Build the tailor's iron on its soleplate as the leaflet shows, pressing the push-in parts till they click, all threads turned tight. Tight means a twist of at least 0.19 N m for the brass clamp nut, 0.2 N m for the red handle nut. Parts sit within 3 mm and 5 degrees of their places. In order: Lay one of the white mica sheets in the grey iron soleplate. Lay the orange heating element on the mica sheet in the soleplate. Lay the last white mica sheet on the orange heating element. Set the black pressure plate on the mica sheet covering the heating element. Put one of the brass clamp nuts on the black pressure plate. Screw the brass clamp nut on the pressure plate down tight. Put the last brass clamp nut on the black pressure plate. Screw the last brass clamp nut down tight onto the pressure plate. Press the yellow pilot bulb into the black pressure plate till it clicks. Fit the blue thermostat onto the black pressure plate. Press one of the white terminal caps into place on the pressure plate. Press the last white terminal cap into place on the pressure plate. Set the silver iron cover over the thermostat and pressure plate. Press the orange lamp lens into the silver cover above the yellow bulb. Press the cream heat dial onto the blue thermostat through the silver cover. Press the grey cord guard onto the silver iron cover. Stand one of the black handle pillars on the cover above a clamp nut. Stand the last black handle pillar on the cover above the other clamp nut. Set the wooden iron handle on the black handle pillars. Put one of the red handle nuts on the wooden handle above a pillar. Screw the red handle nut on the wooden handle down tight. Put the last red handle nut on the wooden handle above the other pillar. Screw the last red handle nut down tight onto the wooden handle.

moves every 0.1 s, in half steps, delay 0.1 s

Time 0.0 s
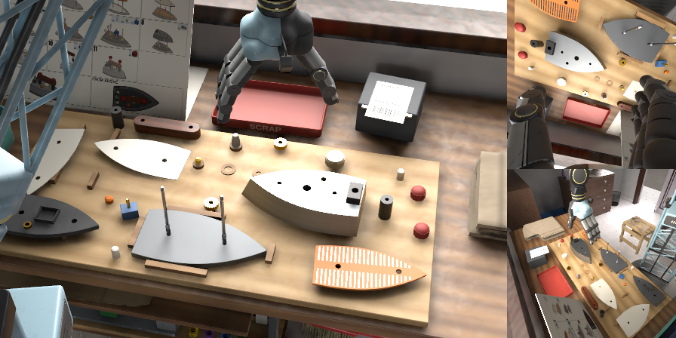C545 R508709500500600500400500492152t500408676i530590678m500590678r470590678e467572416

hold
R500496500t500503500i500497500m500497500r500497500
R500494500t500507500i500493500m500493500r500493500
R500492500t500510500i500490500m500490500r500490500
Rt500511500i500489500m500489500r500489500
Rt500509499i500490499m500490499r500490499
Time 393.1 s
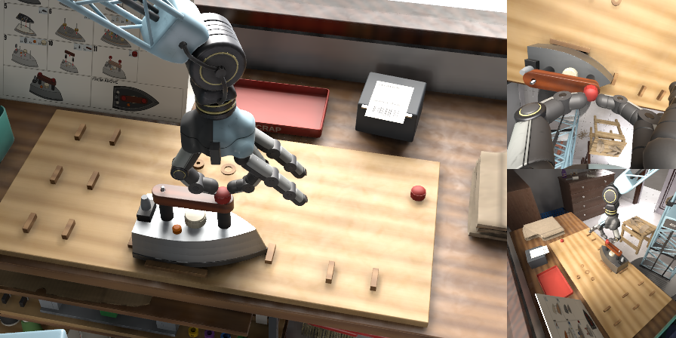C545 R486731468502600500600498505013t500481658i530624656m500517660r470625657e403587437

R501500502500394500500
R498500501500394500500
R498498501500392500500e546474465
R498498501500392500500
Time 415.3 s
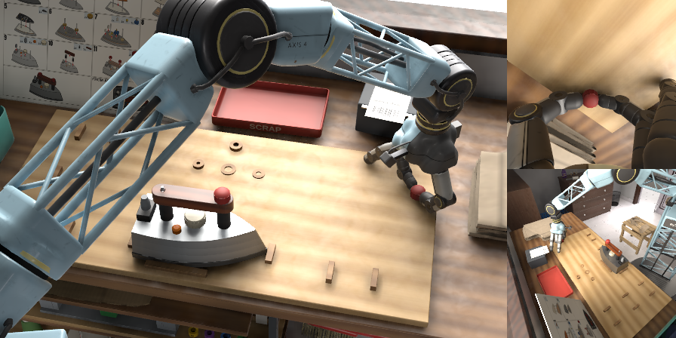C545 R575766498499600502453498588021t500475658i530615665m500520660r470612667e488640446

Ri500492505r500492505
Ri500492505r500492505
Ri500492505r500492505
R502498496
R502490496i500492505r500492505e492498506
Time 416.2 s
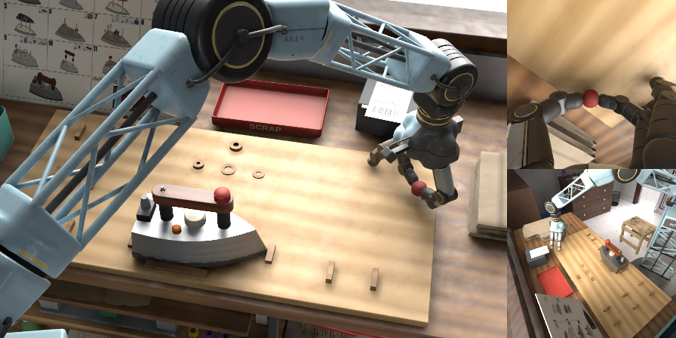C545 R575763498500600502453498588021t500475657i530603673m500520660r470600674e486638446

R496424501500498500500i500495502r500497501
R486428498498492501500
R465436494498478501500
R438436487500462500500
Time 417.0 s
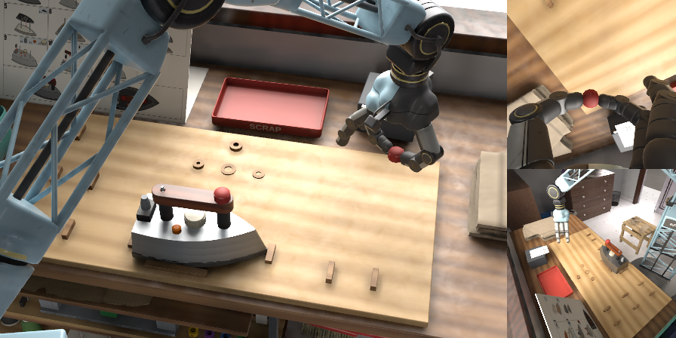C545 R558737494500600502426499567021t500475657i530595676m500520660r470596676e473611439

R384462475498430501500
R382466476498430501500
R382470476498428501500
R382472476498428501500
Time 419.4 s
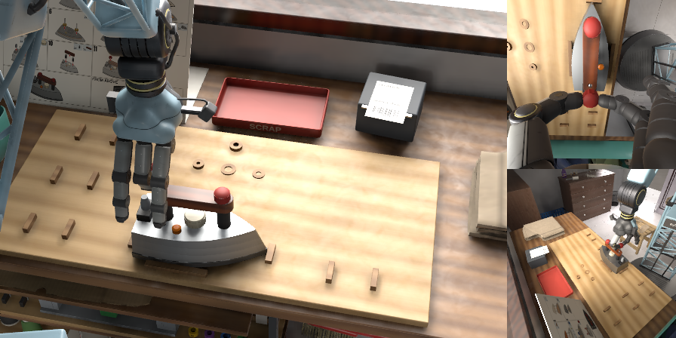C545 R460725473500600498479499402021t500475657i530595676m500520660r470596676e450570397

R503538500e545524513
R503540500t500504499i500499500m500492496r500499501e550526513
R500532500e538520511
R500520500e528514507
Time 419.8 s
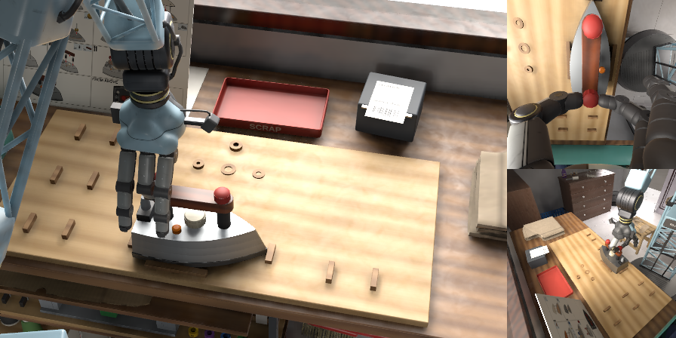C545 R460732473500600498479498402021t500475657i530595676m500520660r470595676e457574400

R500508500
hold
hold
hold
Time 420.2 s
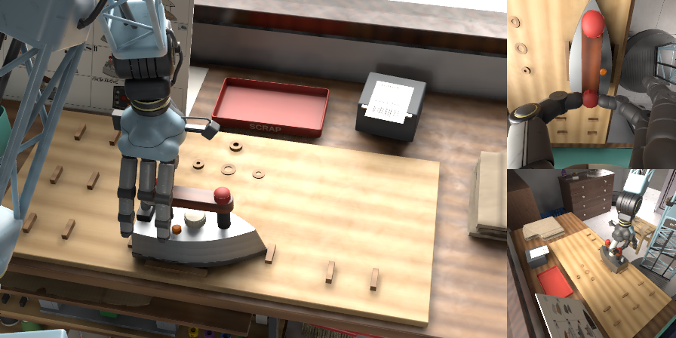C545 R460734473500600498479499402021t500475658i530594676m500520659r470595677e460576401

R502502499
R500504500e516506498
Re516506498
hold
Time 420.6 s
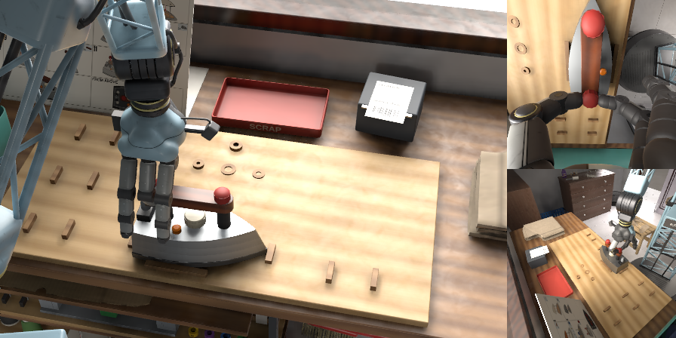C545 R460735473500600498479499402021t500475658i530594676m500520660r470595677e461576401

hold
Rt500503499m500494498
Rt500501499m500498499
Rt500499500m500501500e511504494
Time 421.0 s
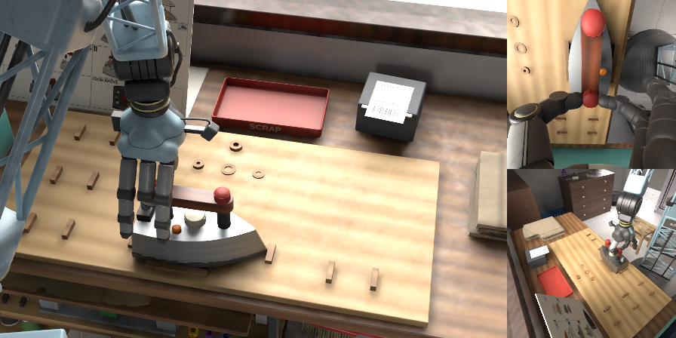C545 R460735473500600499479499402021t500475658i530594676m500520660r470595677e462576401

hold
Rt500499500
Rt500499500m500501500
R500500500t500496500i500504498m500504500r500504498
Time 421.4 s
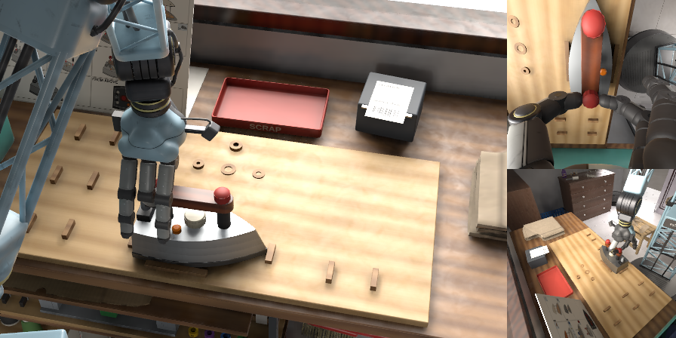C545 R460735473500600498479499402024t500474658i530594676m500521660r470595677e464577400

Rt500495500m500505500
Rt500496500i500505498r500505498
Rt500499500i500513493r500515491
Rt500501500i500516491r500516490
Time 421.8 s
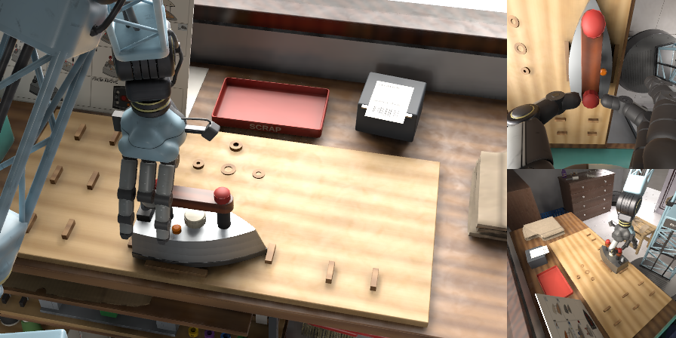C545 R460735473500600498479499402032t500470658i530598674m500526660r470598675e464577400

Ri500519488r500520486
R500498500i500516489r500514489e511504494
R500492500i500512491r500511492
R500486500498500501500
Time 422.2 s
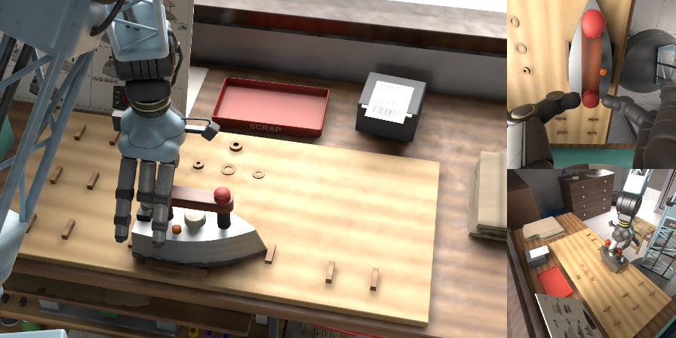C545 R460735473500600498479498402032t500471658i530617663m500526660r470618662e464577400

R497478500r500503497
R497476500r500501499
R500482500i500501499
hold
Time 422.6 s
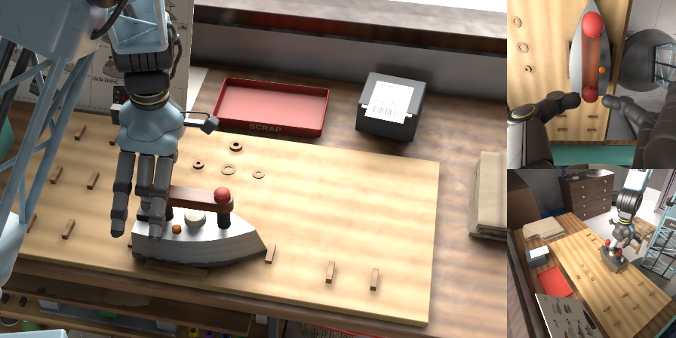C545 R460731473500600498479498402032t500471658i530624658m500526660r470624658e464576397

hold
R500500500
hold
Rt500503500m500497500
Rt500505500m500495500
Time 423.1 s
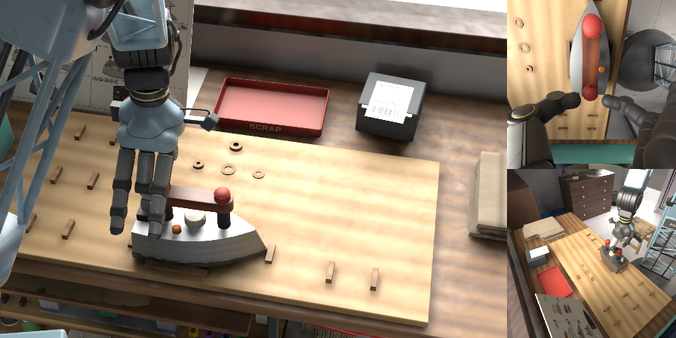C545 R460730473500600498479498402032t500471658i530624657m500526660r470625657e464576397

hold
Rt500504500m500495500
Rt500503500m500495500
hold
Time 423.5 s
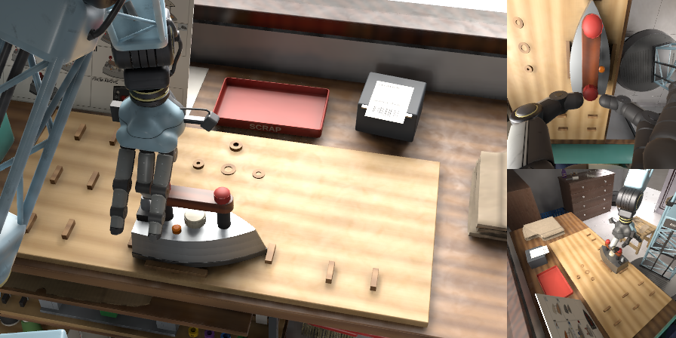C545 R460730473500600498479498402023t500476658i530624657m500522660r470625657e464576397

Rt500503500
Rt500500499m500499500
Rt500501499i500499501m500496498r500498502
Rt500501500i500501500m500499500r500500501
Rt500501500m500499500
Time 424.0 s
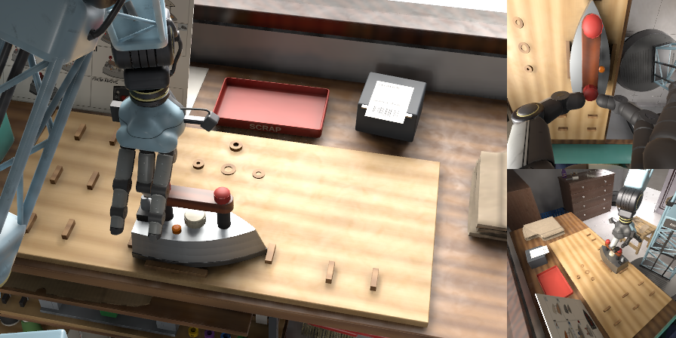C545 R460730473500600498479498402016t500478657i530624657m500517660r470625657e464576397

Rt500504499i500496503m500495498r500498502
Rt500502501i500499501m500501501r500500499
Ri500502498m500502501r500501499
Rt500500501i500505496r500502498
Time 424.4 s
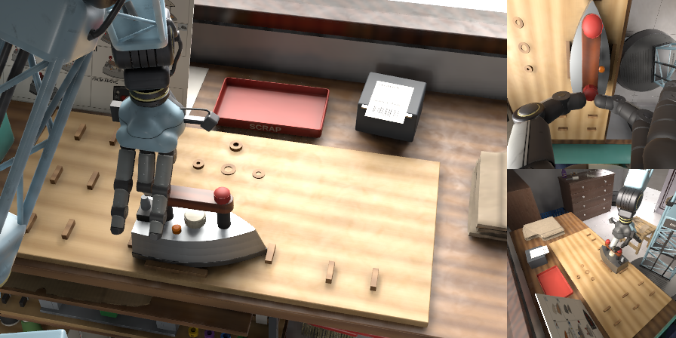C545 R460730473500600498479498402011t500480657i530620661m500514659r470623659e464576397

Rr500505496
R500504500r500504496
R502508499503506500500r500502498
R500510500503540500500
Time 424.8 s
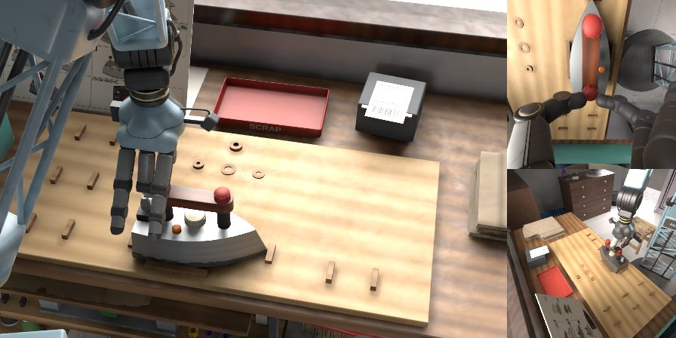C545 R460730473500600498479498402014t500480658i530625657m500517660r470624657e464576397

R499512498500578500500
R497512500498604501500
R499510498498610501500
R499508498500610500500t500499502m500497499
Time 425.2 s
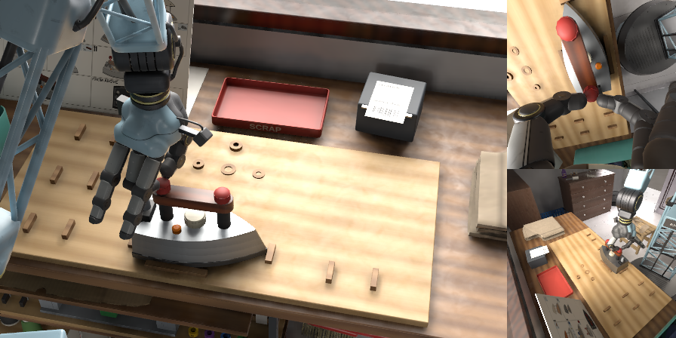C545 R460731473499600499439499421015t500481656i530625657m500519660r470625657e459574399

R499508498499608498500t500501501i500497503m500494498r500496503
R499508498498608501500i500495504r500493505
R499508498498608501500i500494505r500493506
R499508498498608501500r500495504
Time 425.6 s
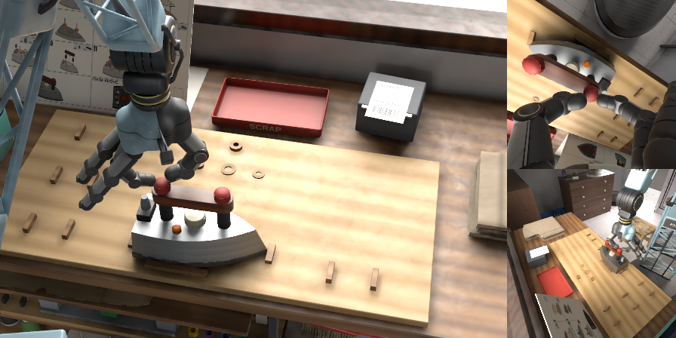C545 R460731474499600501401499484015t500480656i530623659m500518660r470621660e451572402

R497508500500606500500i500494505r500496504
R499508498500606500500i500494505r500495504
R499508498500606500500
R499508498498608501500i500498501r500498501
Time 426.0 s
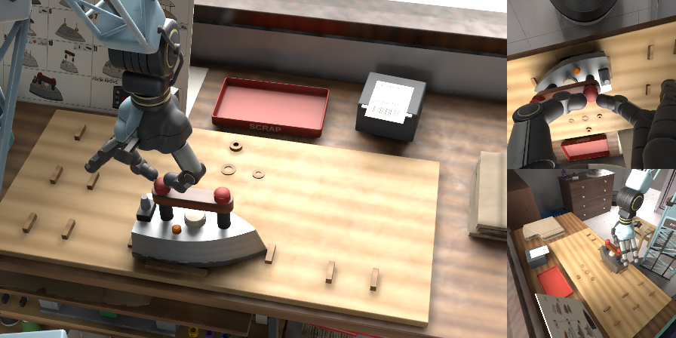C545 R460731474499600502416498554014t500481656i530616664m500518660r470616665e443571404

R500508500498608501500i500500499r500499501
R500508500498606501500i500500499r500498501
R500508500499606498500i500496502r500497502
R500508500499606498500i500496503m500496498r500499501
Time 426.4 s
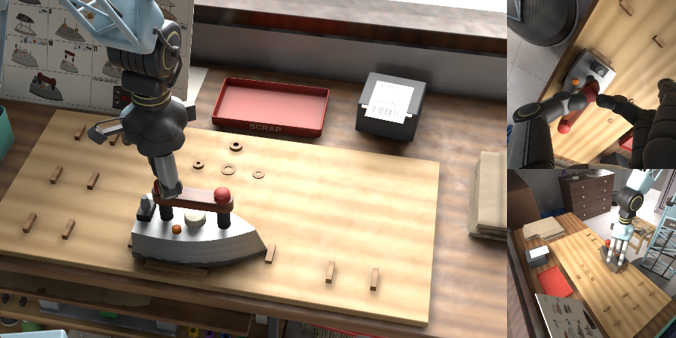C545 R461731474499600502474498597013t500481656i530614665m500517660r470613666e436570407

R500508500500608500500i500496503r500497501
R500508500500608500500i500497502r500498501
R499506498500606500500m500496498r500499500
R499502498499604498500r500499501
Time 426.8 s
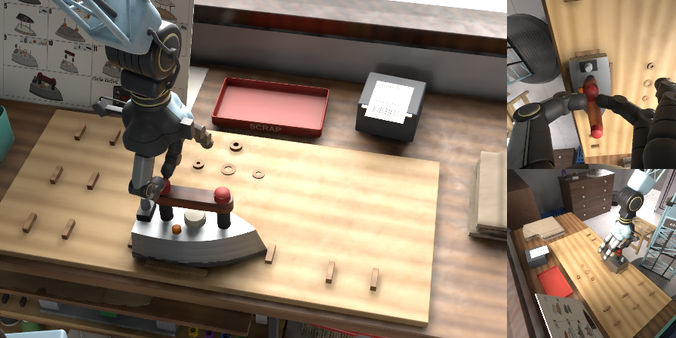C545 R461731474500600502546499589012t500481655i530609668m500517659r470609669e429570410

R499498498499590498500
R500496500500524500500
R500494500500452500500t500498502i500517488m500503502r500515489
R503494500500408500500m500504502r500515489
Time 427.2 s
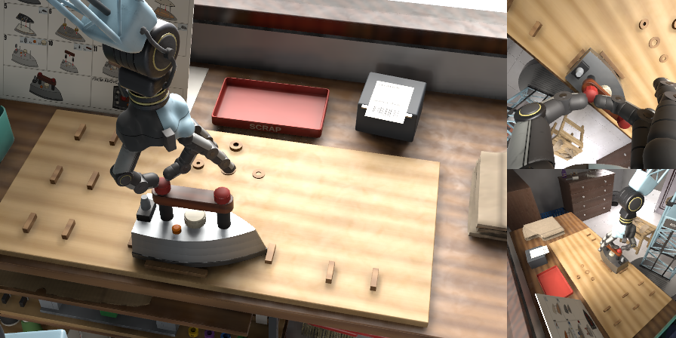C545 R460731474501600501584499554008t500482657i530608669m500513658r470608669e424571412

R498496501500398500500i500513490r500513490
R497498502502398499500i500505496r500506495
R497500500500398500500
R499500498501400502500
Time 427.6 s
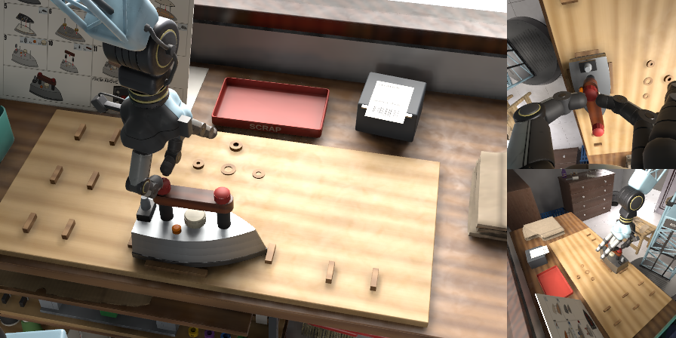C545 R461730474501600501533498594013t500480658i530624658m500517660r470623658e429570409

R498500501501400502500
R500500500500400500500
R497500500500400500500
R497500500500400500500
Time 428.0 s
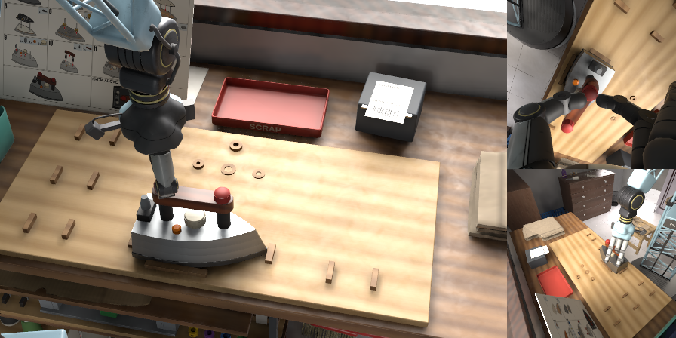C545 R460730474500600502464498593014t500480658i530625657m500517660r470624658e436570406

R499500498501400502500
R499500498500398500500
R499500498500396500500
R500500500500396500500
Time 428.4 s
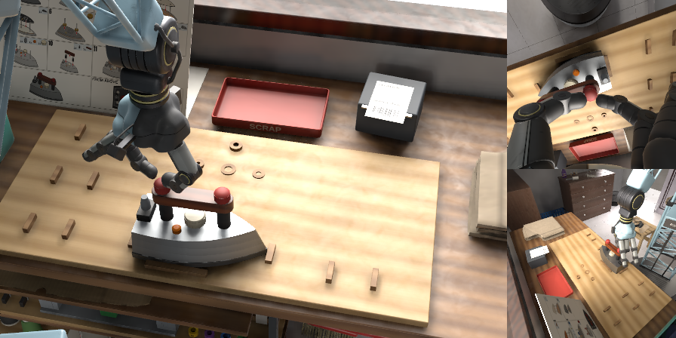C545 R460730474499600501412499547014t500480658i530625657m500517660r470624658e442570404

R500500497501396502500
R500500497500396500500
R500502497500394500500
R500506500500392500500
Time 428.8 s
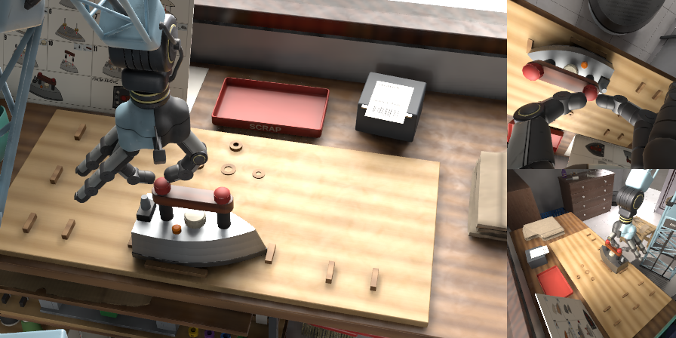C545 R460730473499600500403499476014t500480658i530625657m500517660r470624658e449571401

R503510500501430502500
R500510500500508500500
R497510500500574500500
R496510501500604500500
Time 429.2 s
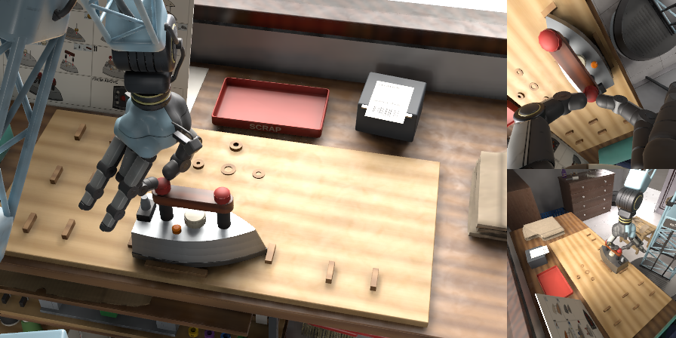C545 R460731473499600500422499437013t500481657i530625657m500517660r470624658e454573400

R499510498498610501500
R499510498498610501500
R499508498498608501500t500499503
R499508498500608500500t500499504
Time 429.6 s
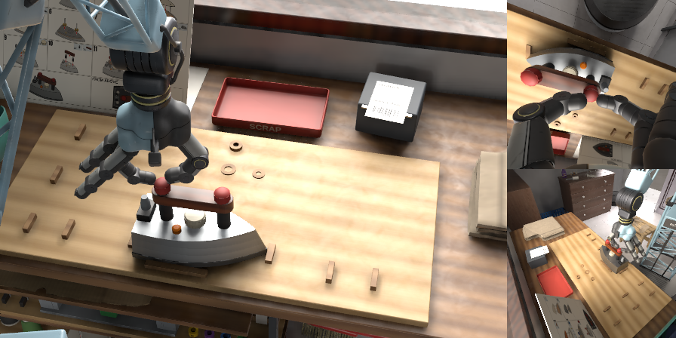C545 R460731474499600501400499504014t500481656i530625657m500518660r470624658e447572403

R499508498500608500500
R497508500500608500500
R497510500498608501500t500498505
R497510500498610501500m500499500
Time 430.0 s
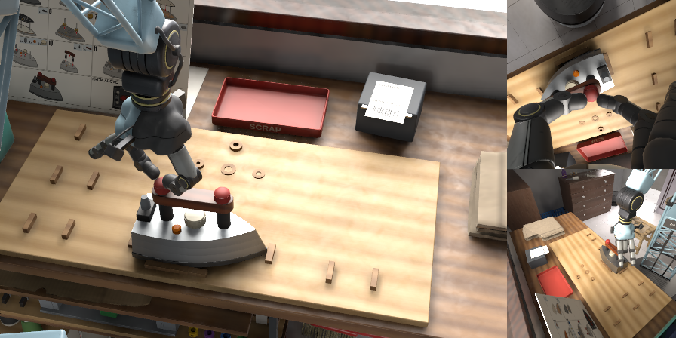C545 R461731474499600502428498570014t500481656i530625657m500518660r470624658e440571406

R498510501500610500500
R498510501500608500500
R498510501500608500500t500497505
R498510501500608500500m500499500
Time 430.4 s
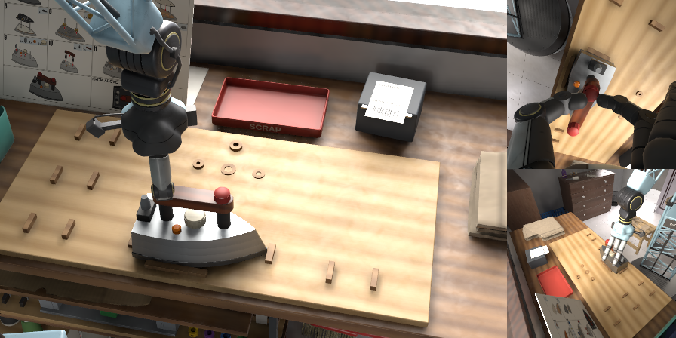C545 R461731473500600502494498600013t500481657i530625657m500518660r470624658e433570409

R498510501500608500500t500497506
R498508501499606498500m500499500
R500504503499606498500
R500502503500586497500t500496506
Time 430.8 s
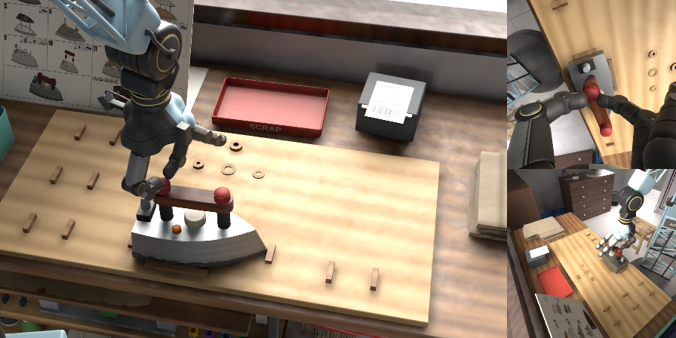C545 R461731473500600501562499578013t500481658i530625657m500518660r470624658e426570411

R500500503502518499500t500496505
R500498503502444499500t500496504
R501500502502404499500t500496502m500501500
R500500500502398499500t500497501
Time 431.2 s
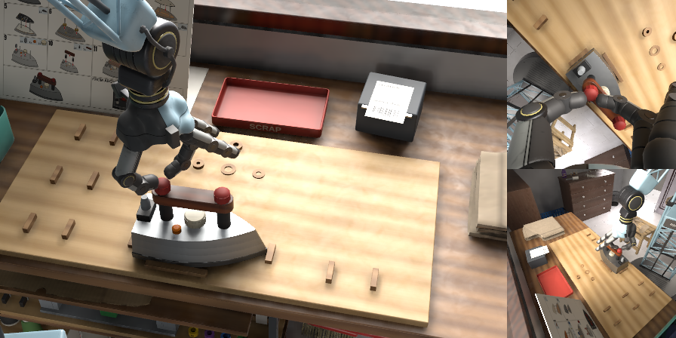C545 R461730474501600501574499567014t500480661i530625657m500517660r470624658e424570411

R498500501500400500500t500500499
R498498501500400500500t500502497
R498500501500400500500t500503496
R499500498501400502500
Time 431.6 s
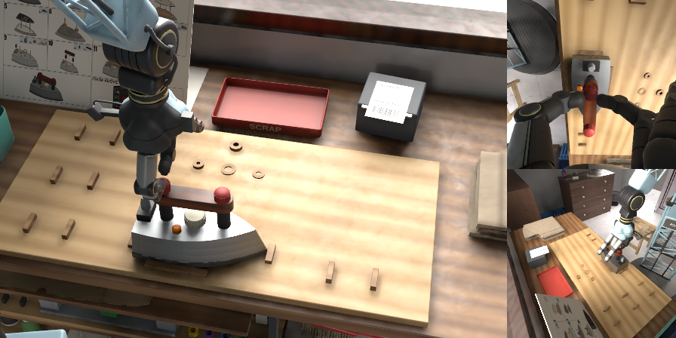C545 R460730474501600501513498599017t500478661i530625657m500518660r470624658e430570409

R497500500501400502500
R500500500500398500500
R500500500500398500500
R499500498500400500500
